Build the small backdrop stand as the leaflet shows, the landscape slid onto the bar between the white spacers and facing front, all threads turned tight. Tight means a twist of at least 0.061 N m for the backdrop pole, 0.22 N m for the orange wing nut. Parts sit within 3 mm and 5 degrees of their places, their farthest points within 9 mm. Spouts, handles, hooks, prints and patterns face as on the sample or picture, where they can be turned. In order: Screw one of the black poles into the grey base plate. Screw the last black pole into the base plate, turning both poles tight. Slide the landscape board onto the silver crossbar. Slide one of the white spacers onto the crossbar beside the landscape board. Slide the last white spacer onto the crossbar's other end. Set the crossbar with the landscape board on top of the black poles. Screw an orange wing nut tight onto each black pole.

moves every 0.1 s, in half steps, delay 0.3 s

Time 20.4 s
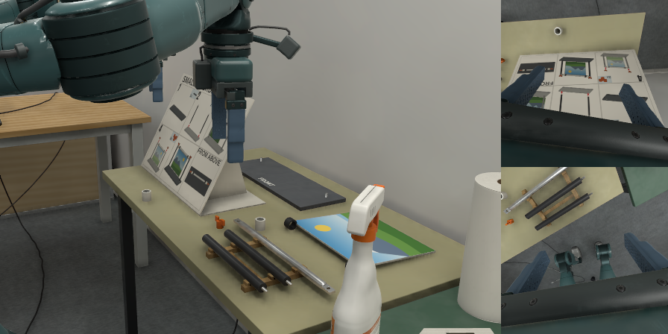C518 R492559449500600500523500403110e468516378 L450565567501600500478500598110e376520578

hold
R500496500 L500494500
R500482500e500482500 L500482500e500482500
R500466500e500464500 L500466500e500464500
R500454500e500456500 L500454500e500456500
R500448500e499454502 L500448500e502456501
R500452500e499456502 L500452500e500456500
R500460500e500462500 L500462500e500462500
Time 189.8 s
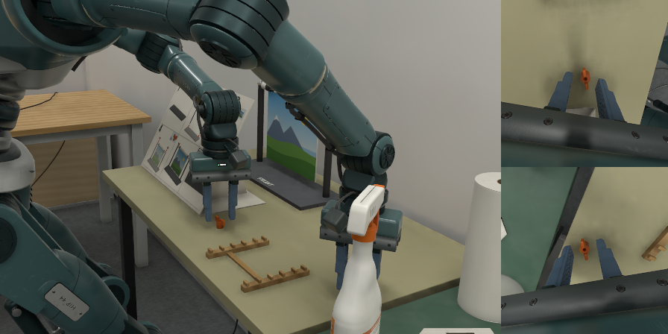C518 R541615446500600500408500538035e497512408 L487615511500600500402500480035e451541575

hold
R500500500500500500465 L501498501500500500465
hold
L500500500
hold
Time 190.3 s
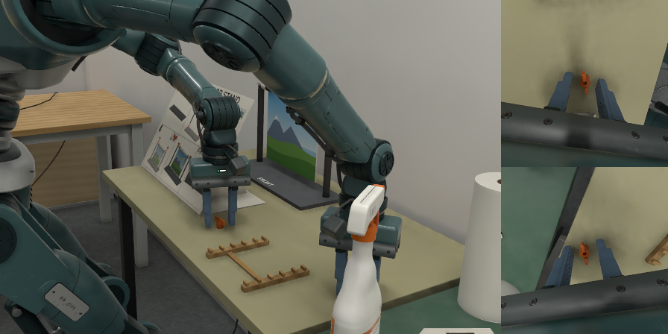C518 R542616446500600500408500538035e498513409 L487616511500600500402500480035e450542574

hold
hold
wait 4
R501462507500496500500 L499458504501494499500
R502426521500490500500 L497416509506484500500
R505420552501476501500 L493392521511464500500
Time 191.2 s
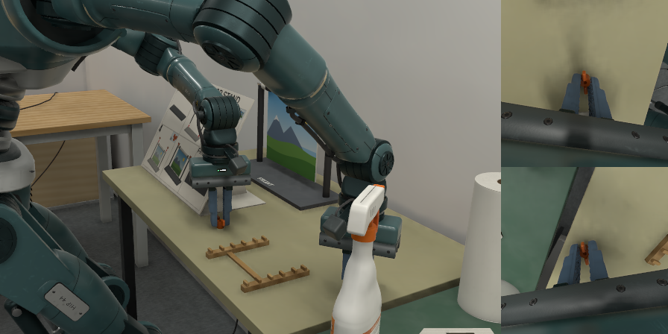C518 R542616446500600500408500538013e498513409 L487616511500600500402500480013e450542574

R509430582501462501500 L488386533517440500500
R514438600500452500500 L488384547520422494500
R514446603499446499500 L488388552521412490500e510440527
R512448607500444500500 L489390559518404484500e512410531
R512450607500444500500 L493398567514400480500e505384541
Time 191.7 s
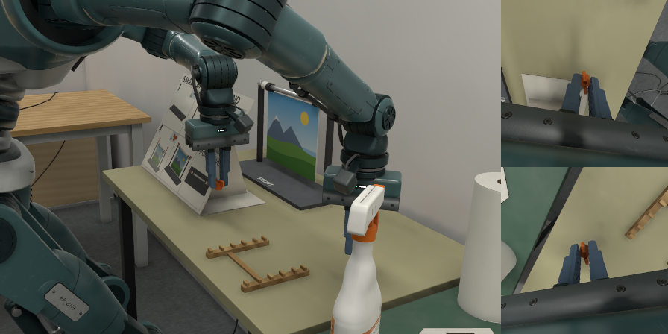C518 R543598460500600501401500516013e500508411 L485591516500600510415505448013e454529580

R512450607500444500500e523494537 L499408572510398479500e490384547
R512450607500444500500e537480579 L506418576504398479500e478414551
R514450606499442501500 L513428583501398476500e468422555
R514446606500444500500 L519442589498398476500e464438554
R512448605500444500500 L528452592494398477500e458466560
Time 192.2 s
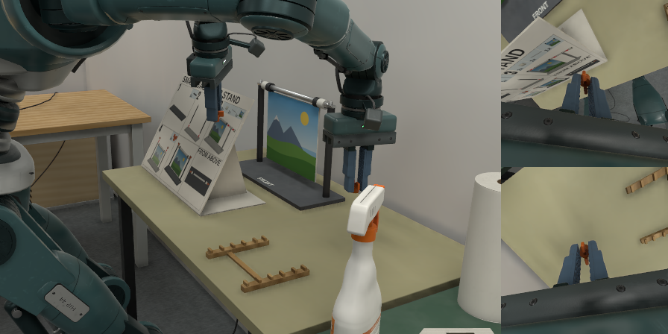C518 R546584489500600501407501463013e511505430 L484563534502597524493524403013e453503592

R514446603500446500500 L536464597491400480500e458486557
R512444607500446500500 L545476606490400482500
R512444605501446499500 L552488607489404483500
R512444602501448499500 L557498607486410486500
R512448593500454500500 L560508604486418489500
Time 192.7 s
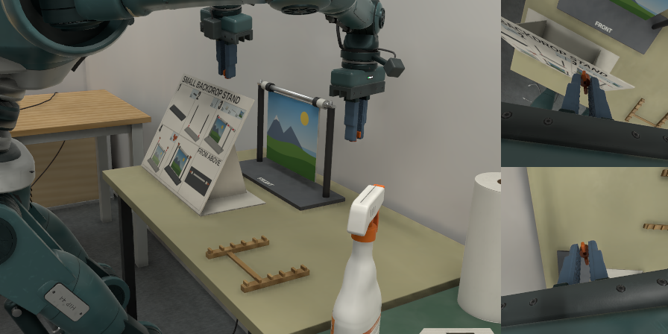C518 R550569518500600500439500421013e516500456 L491549560500598521579513441013e442494608

R506468559500472500500 L562518603487426490500
L564524600487434493500
R501500499501498499500 L569532596489440494500
L566534587490448496500
L539522552494470497500
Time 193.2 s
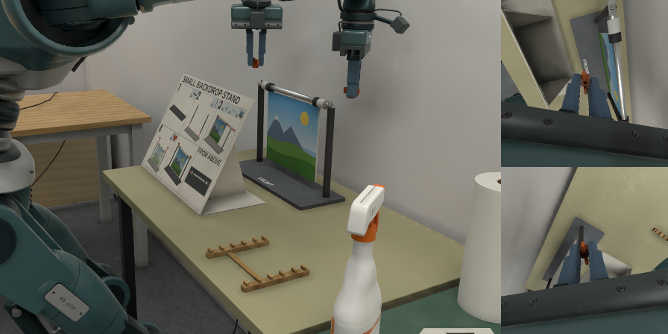C518 R552557541500600500473500404013e514498476 L507551589499600507599500517013e438499613

L514508517
hold
L500500497
L500502497500500500500
L500500500
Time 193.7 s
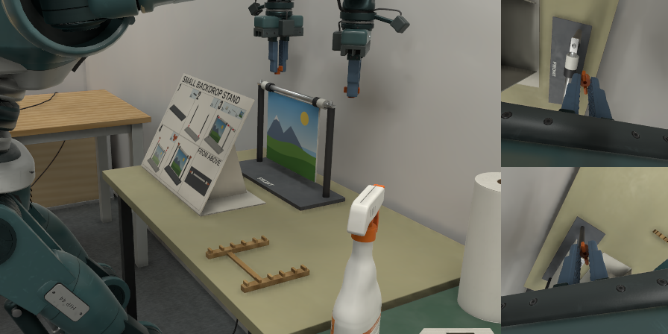C518 R552557541500600500473500404013e515498475 L517557604500600500589500547013e442503608

R499500501 L497500500
R489502509 L489502506
R478506517 L476504513
R473506521 L469506517
R472506523 L468506519
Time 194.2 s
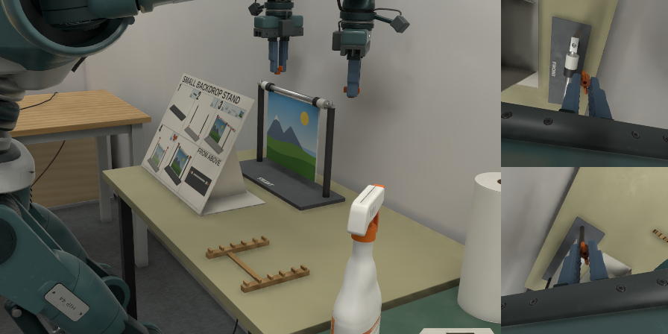C518 R552557541500600500473500404013e515498475 L517557604500600500589500546013e442503609

R472508523 L469506517
R473508521 L473506516
R485504513 L485504510
hold
L499500499
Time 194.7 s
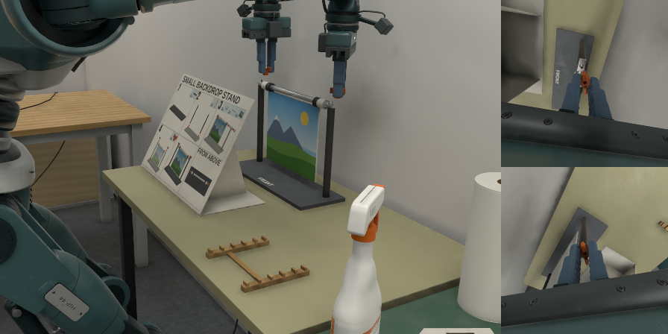C518 R545559546500600500473500404013e514498477 L510558609500600500589500546013e435503617

hold
hold
hold
R501502499
R503504500
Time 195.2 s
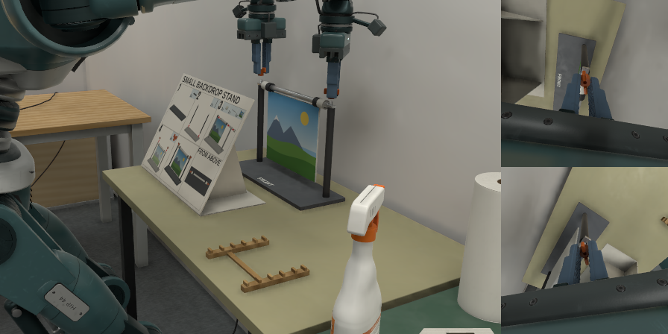C518 R543559548500600500473500404013e514498478 L507559610500600500589500546013e433504618

R501506501
R500508500
R500510500
R500510500
R500510500
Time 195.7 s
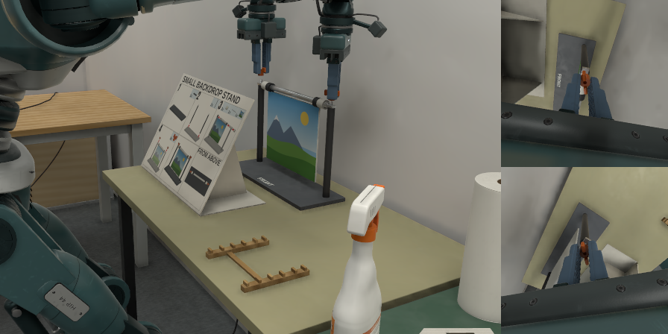C518 R543560548500600500473500404013e514498479 L507559610500600500589500546013e433504618

R500508500
R500500500
hold
hold
hold
hold
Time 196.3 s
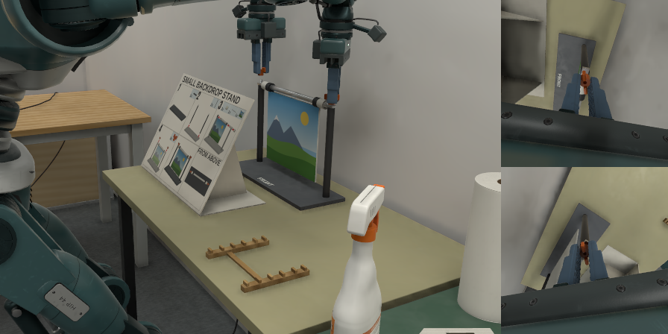C518 R543562548500600500473500404013e514500479 L507559610500600500589500546013e433504618

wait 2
L501502499
L501506499
L500510497
L500512497
L500510500
L500510500
L500510500
L500512500
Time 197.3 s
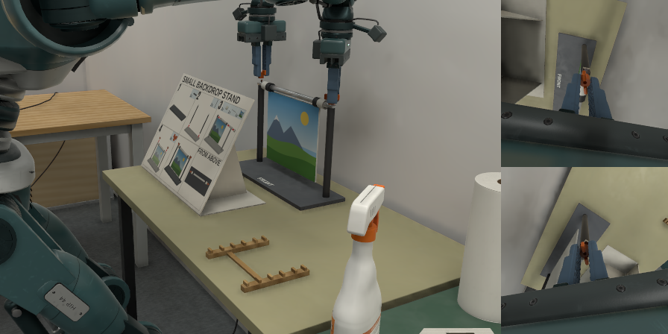C518 R543562548500600500473500404013e514500479 L508561609500600500589500546013e433505618

L500512500
L500500500
hold
hold
hold
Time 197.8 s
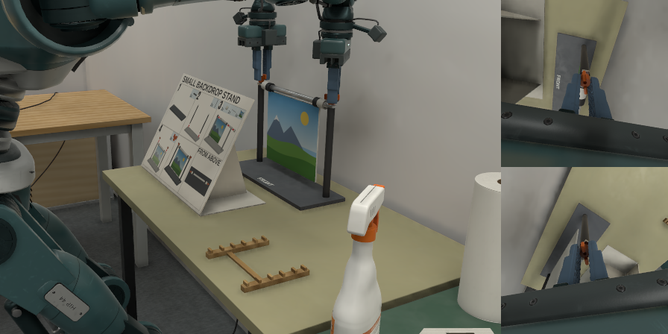C518 R543562548500600500473500404013e514500479 L508563609500600500589500546013e433506618

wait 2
R500500500500508500507 L499500501500508500507
R500500500500546500500 L497500500500544500500
R500500500500586500500 L497500500501582499500
R500500500500604500500 L499500501503600500500
R500500500501608499500 L500500500503604500500
R501500501501610499500 L501500501503604500500
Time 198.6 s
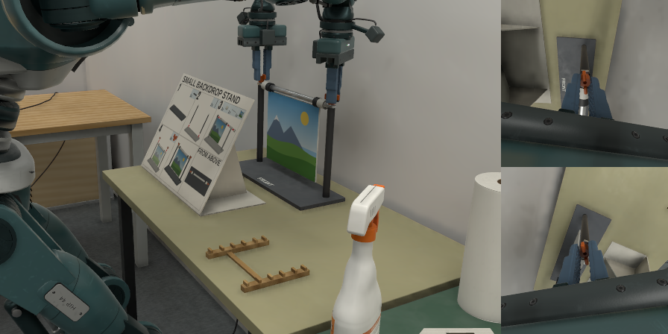C518 R543562548500600500451500413013e514499479 L508563609500600500597500525013e433506618

R501500501501608501500 L501500501501602499500
R501500501501610501500 L503500500501604499500
R501500501501608499500e499484504 L501500499503604500500
R503500503501608499500 L501500499503604500500
R503500503501608499500 L503500497500604500500
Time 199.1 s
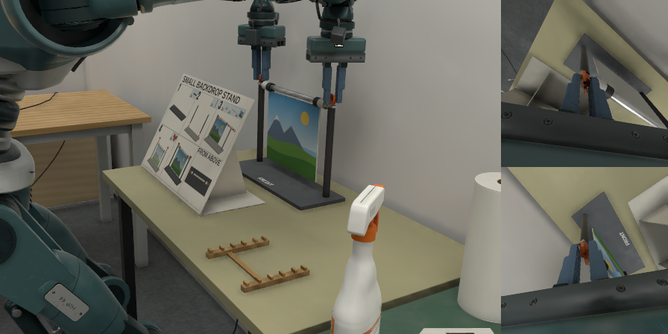C518 R543562548500600500400499508014e514498479 L507563610500600500567500426013e433506618

R504500501500608500500 L503500497500604500500
R504500501500610500500 L501500496500604500500
R504502499499610499500 L503500494500606500500
R504502499500610497500 L503498494500606500500
R506502500501610499500 L504498493501606499500
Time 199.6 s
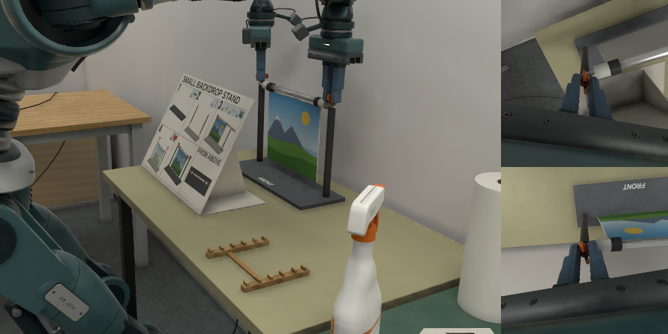C518 R543562548499600500456499590014e513496480 L507563610500600501475501403013e433506618

R506502500500610500500 L504498493501604499500
R504502499499610499500 L504498493500604500500
R504502499500610500500e496486504 L504498493500606500500
R504502499500610500500 L503498491500606500500
R504502499500610500500 L501498493500606500500
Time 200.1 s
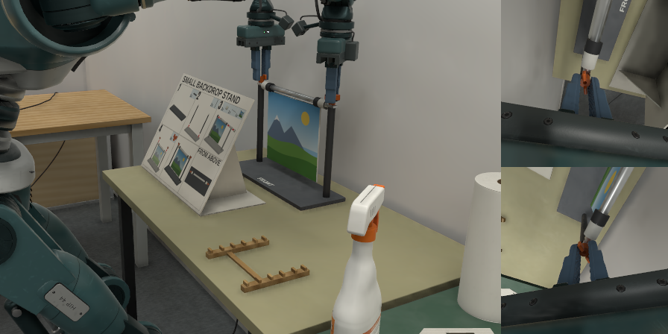C518 R543562548500600500555500584013e513494480 L507563610500600501405500468013e433507618

R504502499500610500500 L501498493500606500500
R504502499500602500500 L501498493500604500500
R503502497499564499500 L501498496501606501500
L501498496501604501500
L501498496501606501500
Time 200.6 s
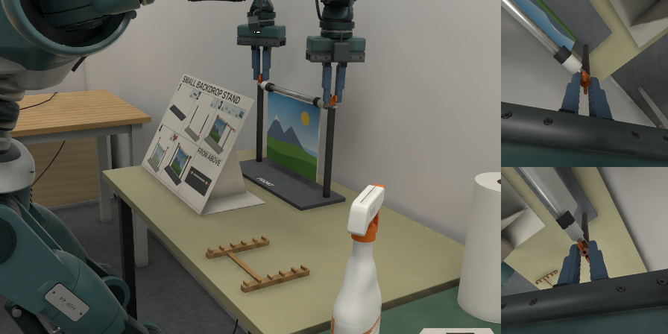C518 R543562548500600500600500506013e512491481 L508563610500600501416500554013e433507618

R503502497501500499500 L500498497501598501500
L500498497500560500500
hold
hold
L499498499500500500500
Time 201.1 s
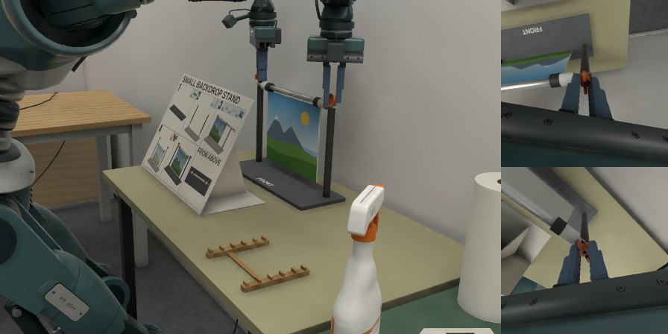C518 R543562548500600501599500487013e512490481 L508563610500600501493499600013e433507618

hold
R501502499499500499528 L499498499500500500528
R501498499 L499496499
R503494497500492500500 L500494500500492500500
R501494499500452500500 L501496501497454500500
R501494499499412499500e501504499 L500500500497412500500e500492500
R503494497499394499500 L499500499499394501500
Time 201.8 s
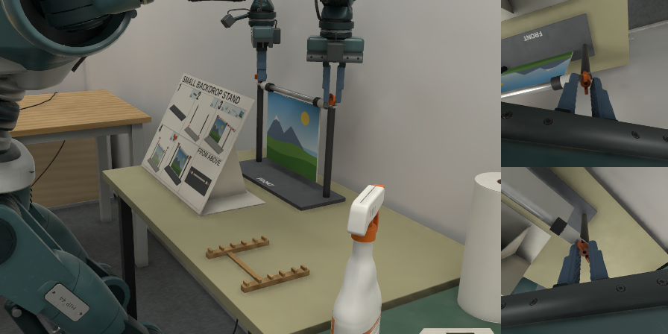C518 R543562548500600500599500487013e512490481 L508563609500600500497500600024e433507618

R500500500500390500500 L500500500499390501500
R501502501500390500500 L500500500497390500500
R500500500500392500500 L500500500499392499500
R499500499500390500500 L499500501499390499500
R500500500500390500500 L500500500497388500500
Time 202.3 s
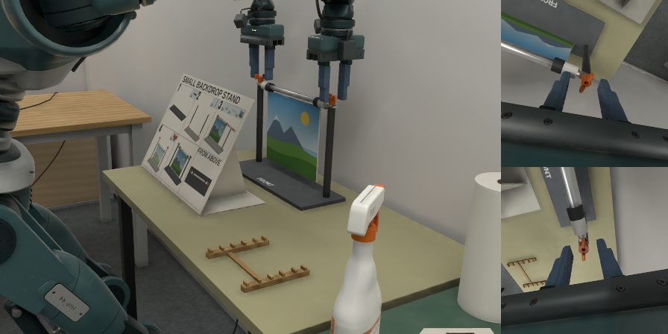C518 R543561548500600500574500567041e512493480 L508562609500600500422500562041e433506618

R500500500499390499500 L500500500497390500500
R500500500499390499500 L500500500497392500500
R500500500500392500500 L500500500497390500500
R500500500500392500500 L500500500497390500500
R500500500500390500500e501502501 L500502500499390501500
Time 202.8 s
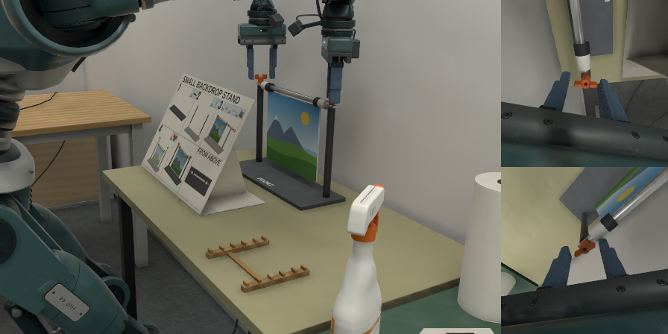C518 R543561548500600500490500600041e513495480 L508562609500600500403500474041e433506618

R500502500500392500500 L500500500499390501500
R499500501500392500500 L500500500499392499500
R500500500500390500500 L500500500499390499500
R500500500500392500500 L500500500497392500500
R500500500500392500500 L500500500497392500500
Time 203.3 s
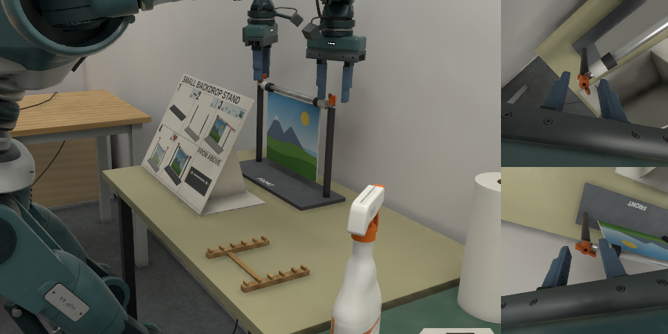C518 R543561548500600500409500542041e513497479 L508562609500600500474500403041e433506618

R500500500500392500500 L500500500497390500500
R500500500500390500500 L500500500499390501500
R500500500500392500500 L500500500499392501500
R501500499500390500500 L500500500497390500500
R500500500500390500500e500498503 L500500500497390500500
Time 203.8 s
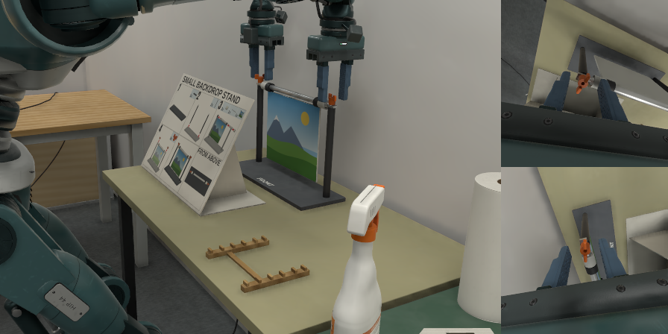C518 R543561548500600500418500443041e514499479 L508562609501600500571500429041e432506618

R500500500499392499500 L500500500497390500500
R500500500499390499500 L500500500497390500500e497492500
R500500500500390500500 L500500500499390501500
R500500500500392500500 L500500500499390501500
R500502500500398500500 L500500500499398499500
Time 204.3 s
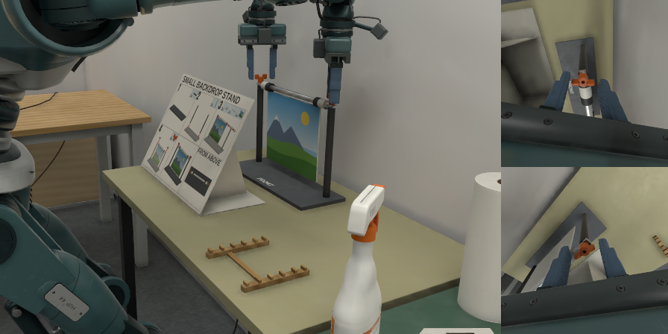C518 R543561548500600500507500400041e514500479 L508562609500600500597500525041e433506618

R499500501499438501500 L500500500499438499500
R499500501 L500500500500478500500
R499500501500496500500
hold
hold
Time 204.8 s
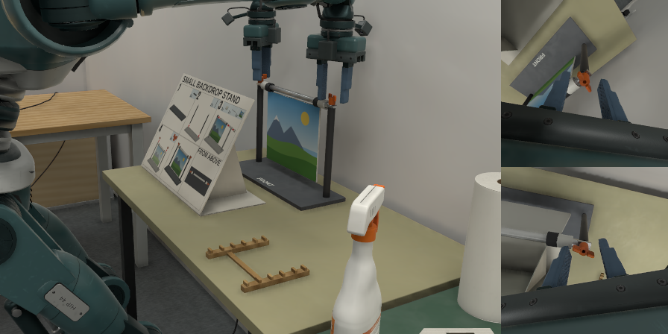C518 R543561548500600500583500444041e514501479 L508562609501600500540500592041e433505618

R500500500500502500469 L500500500500500500470
hold
hold
hold
hold
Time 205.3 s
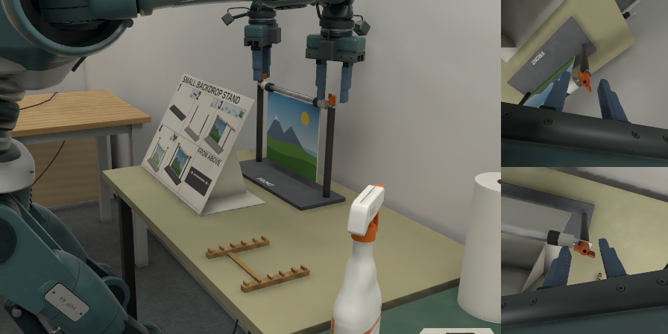C518 R543561548500600500583500444033e514501479 L508562609500600501539499592035e433505618

hold
hold
L500500500500500500497
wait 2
R500500500500508500500 L500500500500508500500
R500500500500546500500 L500500500500546500500
R500500500500586500500 L499500501501588501500
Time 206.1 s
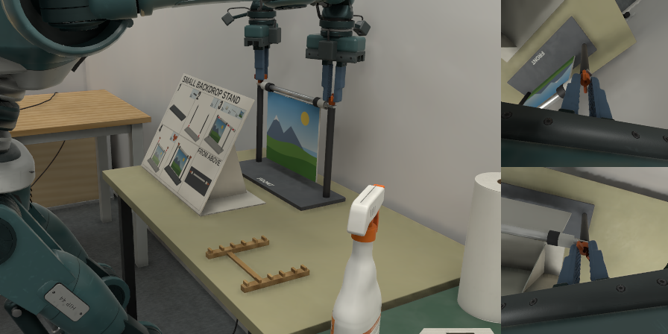C518 R543561548500600500583500444014e514501479 L508562609500600500539499592013e433505618

R500500500500604500500 L499500501503606500500
R500500500500608500500 L500500503503608500500
R500500500500610500500 L500500503503610500500
R500500500500610500500e499486501 L503500503503610500500
R500500500500608500500 L503500503503610497500
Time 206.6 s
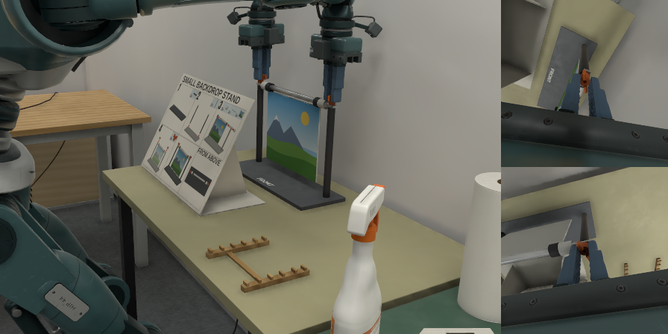C518 R543561548500600500542500409014e514501479 L508562609500600500582500558013e433506618

R500500500500608500500 L503500503503608497500
R500500500500610500500 L503500503501608499500
R500500500500610500500 L504500501501610499500
R500500500500608500500 L504500501503610497500
R500500500500608500500 L504500501503610497500
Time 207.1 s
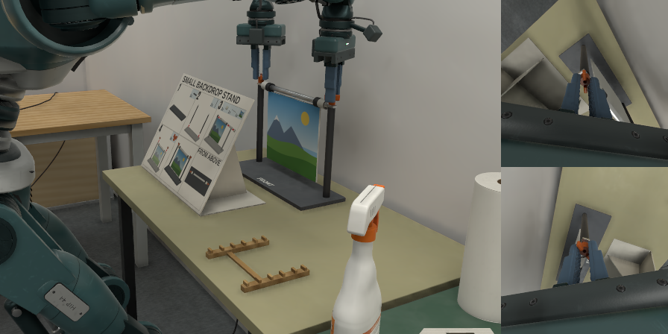C518 R543562548500600500435500424014e514499479 L507562609500600500586500449013e433506618

R500500500500610500500 L506500500503610497500
R500500500500608500500 L504500499501610499500
R500500500500608500500 L506500497501610499500
R500500500500608500500e497486506 L504500496501608499500
R501500501500610500500 L504500496501610499500
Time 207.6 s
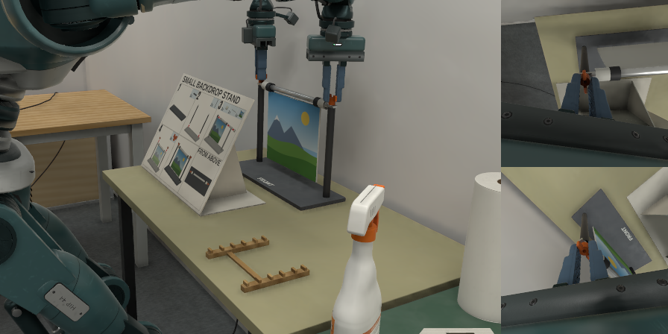C518 R543562548500600500400500508014e514498479 L507562610500600500510500400013e432506618

R501500501500610500500 L504500496501612499500
R500500500500608500500 L503500494501610499500
R500500500500610500500 L503500494501610499500
R500500500500608500500 L503500494500610500500
R500500500500608500500 L501500493500610500500
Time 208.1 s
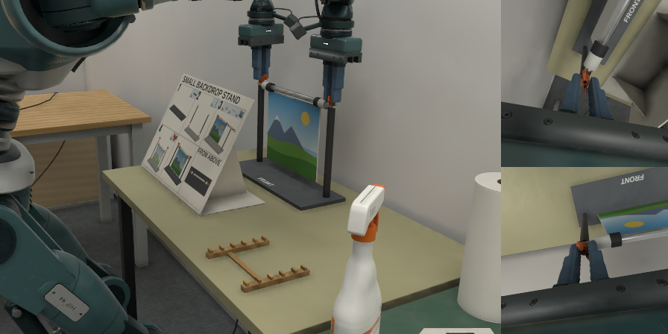C518 R543562548500600500456500590014e513495480 L507562610499600501419500441013e433507618

R500500500500608500500 L501500493500610500500e499496499
R500500500500610500500 L501500493500610500500
R501500499500608500500 L500500494500610500500
R500500500500608500500 L499500493501610501500
R500500500500608500500e494484506 L497500494501610501500
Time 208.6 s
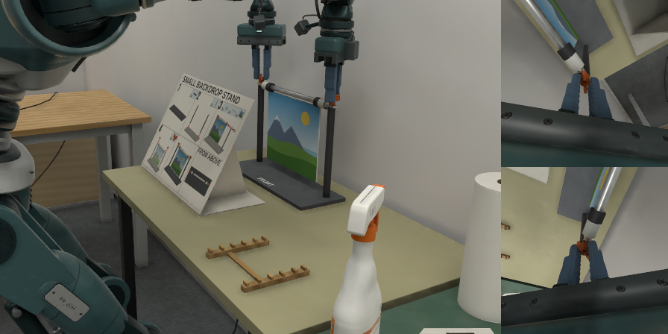C518 R543562548500600500564500577014e512493481 L508562610500600501413500550013e433506618

R500500500500602500500 L499500496501604501500
R500500500500564500500 L499500496500564500500
R500500500500524500500 L499500496500522500500
hold
L497500497499500501500
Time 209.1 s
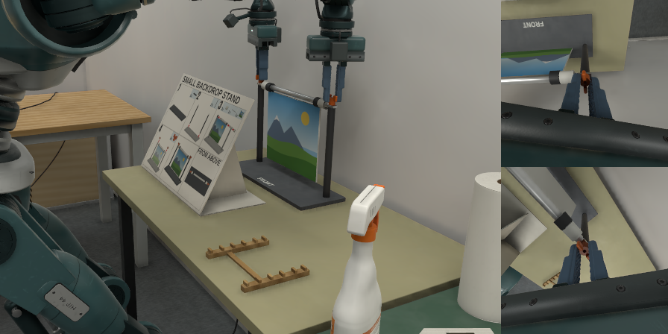C518 R543562548500600500600500492014e511490482 L508563610500600501493499600013e433506618

hold
L500500500500500500500
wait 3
R500500500500500500527 L500500500500500500527
hold
hold
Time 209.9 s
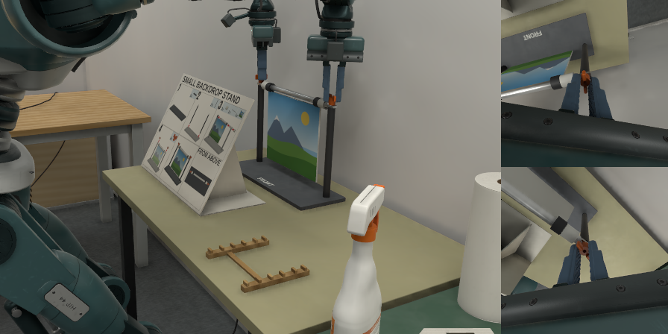C518 R543562548500600500599500487013e511490482 L508563610501600501497499600013e433507618

hold
hold
hold
hold
hold
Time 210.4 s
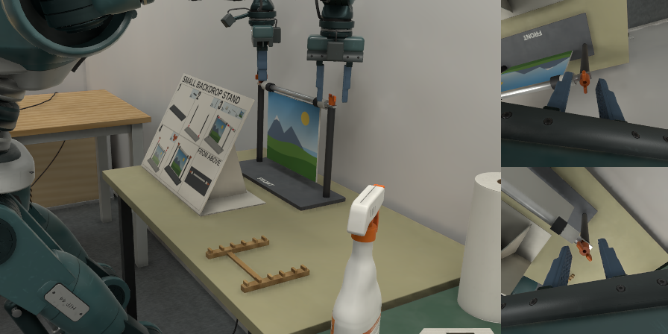C518 R543562548500600500599500487040e511490482 L508563610501600501498499600040e433507618

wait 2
R500500500500496500500 L499500499500496500500
R500500500500462500500 L499500499499462501500
R500500500500420500500 L499500499499418501500
R500500500500396500500 L500502497497394500500
R501500499500392500500 L500502497497392500500
R500500500500392500500 L500500500497392500500
